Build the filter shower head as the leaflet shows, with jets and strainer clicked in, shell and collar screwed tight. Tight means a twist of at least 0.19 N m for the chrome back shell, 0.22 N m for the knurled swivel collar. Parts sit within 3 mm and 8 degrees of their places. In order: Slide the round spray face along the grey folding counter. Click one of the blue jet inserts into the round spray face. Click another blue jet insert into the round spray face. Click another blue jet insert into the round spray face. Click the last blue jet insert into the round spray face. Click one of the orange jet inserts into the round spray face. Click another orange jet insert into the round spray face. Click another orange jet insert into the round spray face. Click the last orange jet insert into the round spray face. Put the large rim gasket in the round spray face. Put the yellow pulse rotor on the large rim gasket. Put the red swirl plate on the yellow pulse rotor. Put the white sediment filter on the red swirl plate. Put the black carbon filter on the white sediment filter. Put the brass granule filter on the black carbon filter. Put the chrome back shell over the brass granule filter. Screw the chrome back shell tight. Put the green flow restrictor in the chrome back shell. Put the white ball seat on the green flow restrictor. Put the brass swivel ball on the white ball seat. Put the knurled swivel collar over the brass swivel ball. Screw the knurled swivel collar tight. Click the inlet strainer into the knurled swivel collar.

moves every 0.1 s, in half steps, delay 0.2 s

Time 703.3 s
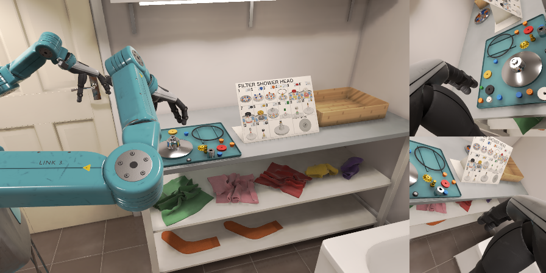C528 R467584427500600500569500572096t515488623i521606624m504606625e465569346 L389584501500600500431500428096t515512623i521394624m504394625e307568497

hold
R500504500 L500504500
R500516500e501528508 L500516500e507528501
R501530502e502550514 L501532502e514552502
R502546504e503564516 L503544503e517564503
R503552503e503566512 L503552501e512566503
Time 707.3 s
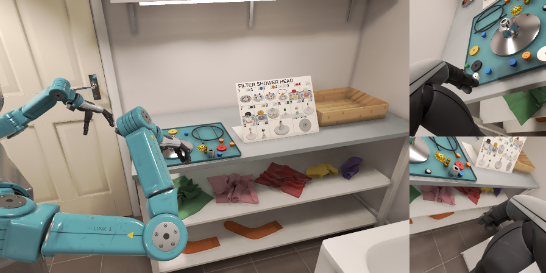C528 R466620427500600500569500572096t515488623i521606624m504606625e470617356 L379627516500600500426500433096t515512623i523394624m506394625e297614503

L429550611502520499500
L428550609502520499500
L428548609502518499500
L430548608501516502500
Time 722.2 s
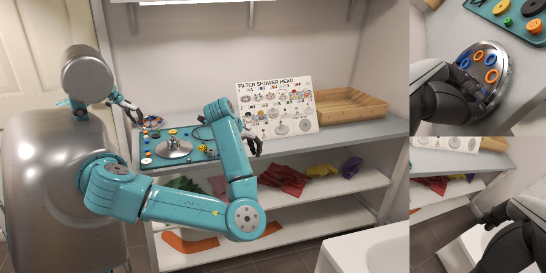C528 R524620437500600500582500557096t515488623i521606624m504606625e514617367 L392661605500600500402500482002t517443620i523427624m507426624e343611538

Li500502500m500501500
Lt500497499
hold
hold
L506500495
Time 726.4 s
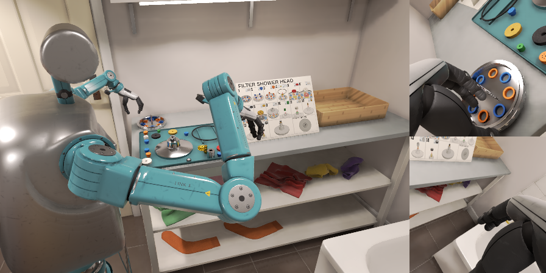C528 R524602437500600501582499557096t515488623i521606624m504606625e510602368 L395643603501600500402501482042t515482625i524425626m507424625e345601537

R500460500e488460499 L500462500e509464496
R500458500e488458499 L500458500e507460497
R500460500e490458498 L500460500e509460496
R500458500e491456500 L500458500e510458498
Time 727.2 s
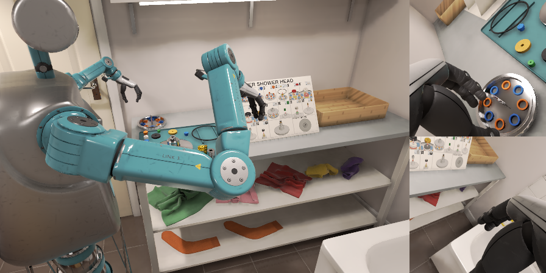C528 R524585437500600501582499558096t515488623i521606624m504606625e506584367 L395626603501600500402501482042t515482625i524425626m507424625e348584535

R500458500e491458500 L500460500e510456498
R500456500e492456501 L500456500e510454498
R502460499e492458501 L500458500e510454498
R503460501e492458501 L500458500e510452498
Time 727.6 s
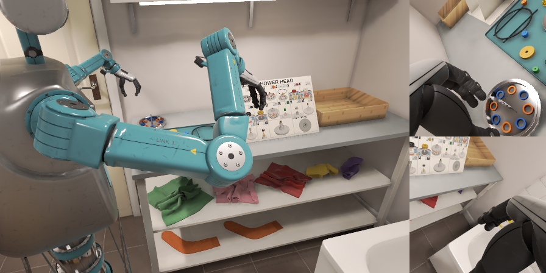C528 R524576437500600501582499557096t515488623i521606624m504606625e504575367 L395617603501600500402501482042t515482625i524425626m507424625e350575535

R501458502e492456501 L502458499e510450498
R500456500498500501500e493456503 L501458502e510450498
R500460500e493460503 L500460500e511452500
R500468500e491464500 L500466500e513454499
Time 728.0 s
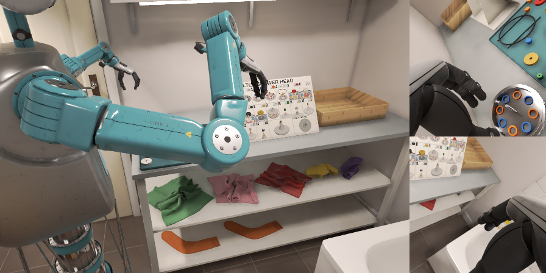C528 R524567437500600501582499557096t515488623i521606624m504606625e502566367 L395608603501600500402501482042t515482625i524425626m507424625e352565534

R500478500e492474497 L500476500e513464499
R500488500e496488500 L500488500
R501496502e498500505
hold
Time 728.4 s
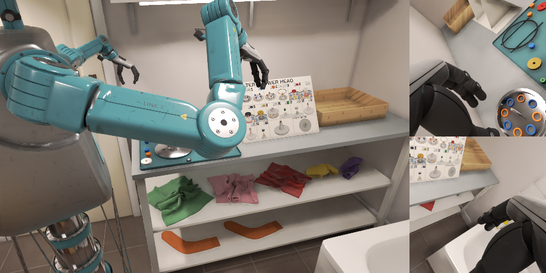C528 R524560437500600500582500557096t515488623i521606624m504606625e500558367 L395601603501600500402501482042t515482625i524425626m507424625e355556534

hold
hold
L500498500
L500500500t500498500i500502500m500501500
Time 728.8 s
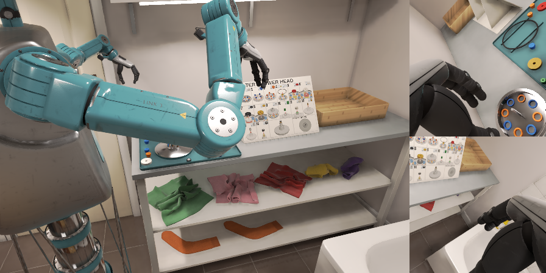C528 R524560437500600500582500557096t515488623i521606624m504606625e500558368 L395601604501600500402501482042t515482625i524425626m507424625e355556534

L490508487498496501500t500494500i500506500m500505500
L477518469498490501500
L469526455500486500500t500495500i500505500m500505500
L465528448500484500500t500498500m500501500e418562454
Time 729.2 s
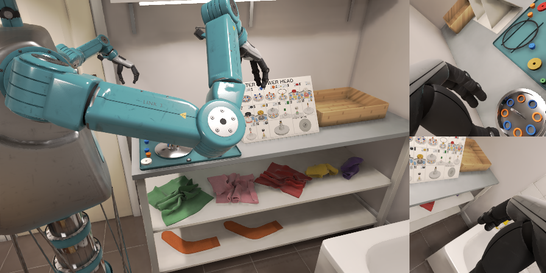C528 R524560437500600500582500557096t515488623i521606624m504606625e500558368 L395601603500600500402500480038t515480625i524427626m507426625e353557533

L465528446500482500500t500494498i500504499m500503499e439568446
L462534440500476500500t500499500i500501500m500501500e451578434
L449544426498466501500m500502500e445586413
L435552409498456501500e433582390
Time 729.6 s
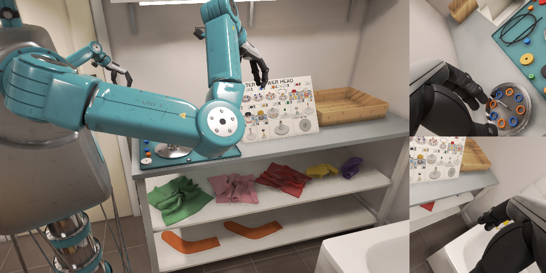C528 R524560437500600500582500558096t515488623i521606624m504606625e500558368 L388607592500600501405500469028t515474624i524432625m507430625e336571523

L430554402498450501500t500501500e431568375
L430554402498446501500
L432556401498442501500
L433556401500440500500
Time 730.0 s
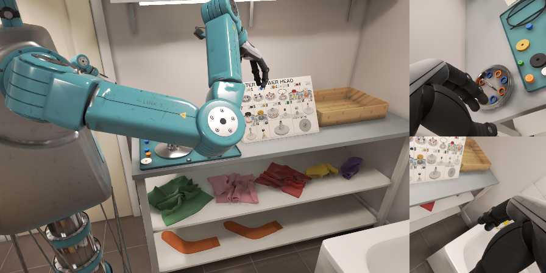C528 R524560437500600500582500558096t515488623i521606624m504606625e500558368 L375617574500600500419500442027t515474624i524432626m506432625e323587501

L434554402500442500500
L432554403498442501500
L434556402498442501500e495498362
L433558401498444501500e471468373
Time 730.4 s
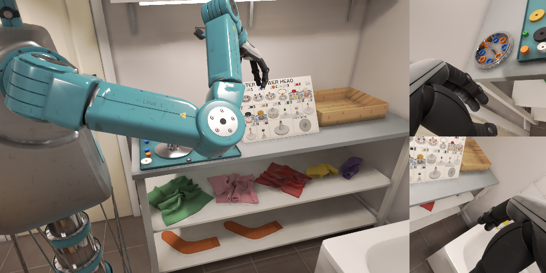C528 R524560437500600500582500557096t515488623i521606624m504606625e500558368 L360629554501600501451501413028t515475624i524432626m506432625e318597470

L433556401498450501500e465450384
L432554403498454501500e482450392
L437552408500458500500e488446405
L442550414500464500500e486444425
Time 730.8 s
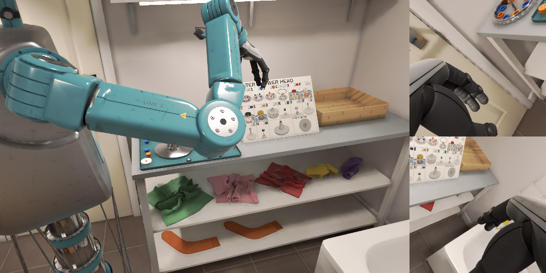C528 R524560437500600500582500557096t515488623i521606624m504606625e500558368 L346640533500600500489500401028t515475624i524432626m506432625e315593442

L454540431500476500500e485452447
L467528451500486500500e490466467
L482514475e495482485
L494504492498498501500
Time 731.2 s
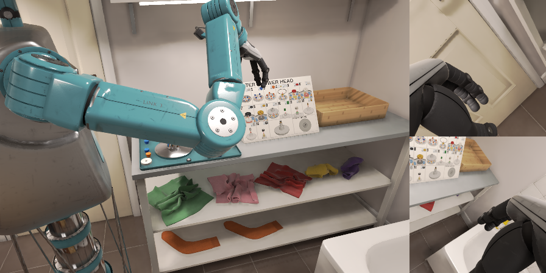C528 R524560437500600500582500557096t515488623i521606624m504606625e500558368 L334650515500600500515500401028t515475624i524432626m506432625e312582425

hold
hold
hold
B500501498
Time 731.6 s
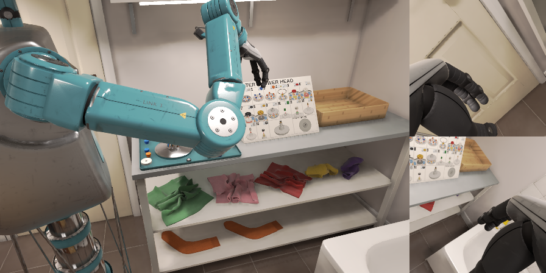C528 R524560437500600500582500557096t515488623i521606624m504606625e500558368 L332652512500600500518500402028t515475624i524432626m506432625e312580423

B498503491
B496506482
B494509473
B493512465
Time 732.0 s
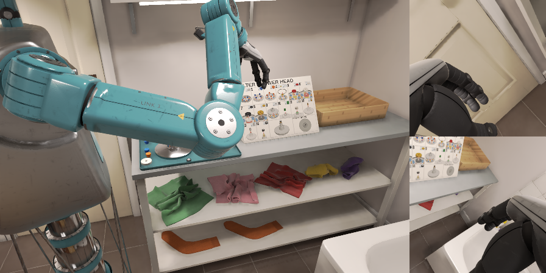C528 R524560435500600500583500556096t515488623i521606624m504606625e499558367 L333652513500600500516500401028t515475624i524432626m506432625e311580424

B491515457
B490517450
B489519443
B488522437
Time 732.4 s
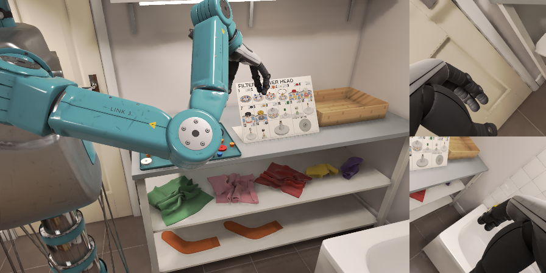C528 R521560424500600500588500548096t515488623i521606624m504606625e488558358 L338652520500600500506500400028t515475624i524432626m506432625e308580434

B487524432
B486525428
B485526425
B485527422
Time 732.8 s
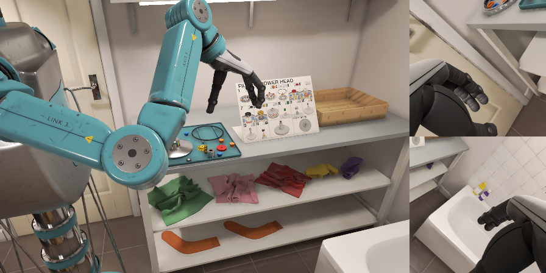C528 R510560400500600500596500527096t515488623i521606624m504606625e468558344 L353652534500600500484500401028t515475624i524432626m506432625e305580454

R500500500 B485528420
B484528420
B484527421
B485527422
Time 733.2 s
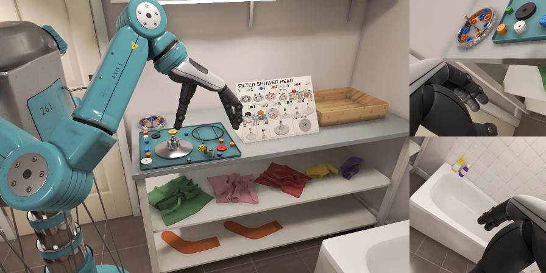C528 R495560379500600500600500506096t515488623i521606624m504606625e438558333 L370652543499600500464500407028t515475624i524432626m506432625e307580478

B486526424
B486525428
B487524433
B488522438
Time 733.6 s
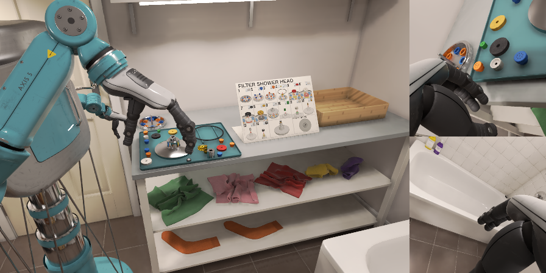C528 R471560359500600500598500479096t515488623i521606624m504606625e407558329 L394652550499600500440500420028t515475624i524432626m506432625e314580502

B489519443
B490517450
B491514458
B493511466
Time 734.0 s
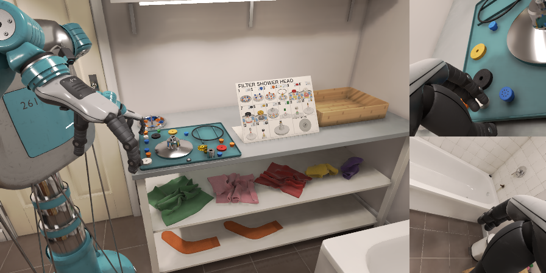C528 R451560349500600500592500461096t515488623i521606624m504606625e381558332 L411652551499600500426500433028t515475624i524432626m506432625e325580519

B495509474
B496506482
B498503491
hold
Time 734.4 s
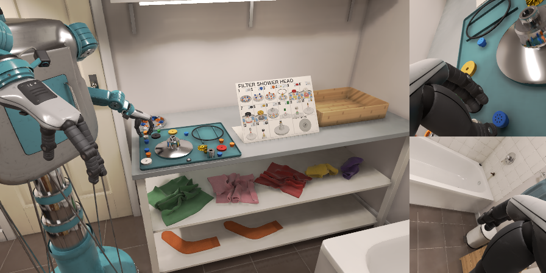C528 R441560345500600500588500453096t515488623i521606624m504606625e368558335 L420652550499600500420500440028t515475624i524432626m506432625e332580528

hold
hold
hold
L503498503
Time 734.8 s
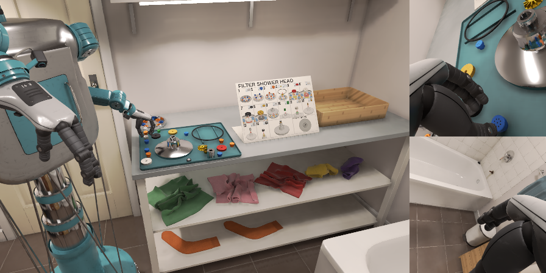C528 R439560344500600500588500452096t515488623i521606624m504606625e366558336 L421652550500600500419500441028t515475624i524432626m506432625e333580529

L524488509500496500500e518504529
L549480517500488500500e539518544
L581482529500474500500e572550533
L603490539500462500500e606564540
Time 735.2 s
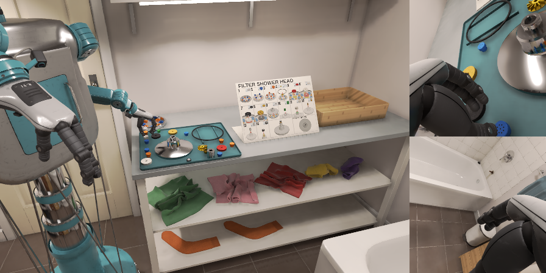C528 R439560344500600500588500452096t515488623i521606624m504606625e366558336 L424650551500600500421500439028t515475624i524432626m506432625e334580532

L616496544500452500500e630560551
L618502548502448499500e643560530
L616508544502450499500e646556502
L608512539502458499500
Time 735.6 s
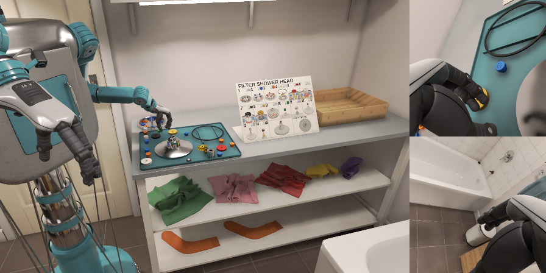C528 R439560345500600500588500452096t515488623i521606624m504606625e366558336 L446649560500600499442499419028t515475624i524432626m506432625e355591541

L586518531502470499500
L561522523500484500500
L529516511
hold
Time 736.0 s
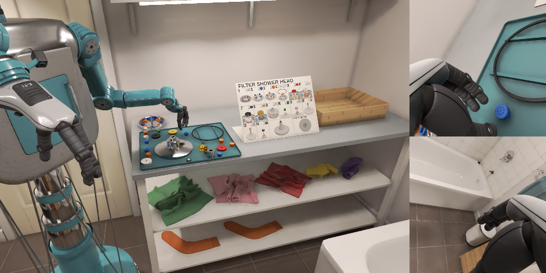C528 R439560344500600500588500452096t515488623i521606624m504606625e366558336 L467652567500600500466500406028t515475624i524432626m506432625e383600540

L500502500502500499500
hold
hold
L499514498
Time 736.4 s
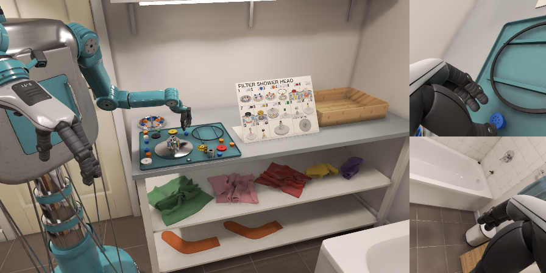C528 R439560344500600500588500452096t515488623i521606624m504606625e366558336 L469653568500600500467500406028t515475624i524432626m506432625e387601540

L499528498
L501532497
L502528499
L500520500
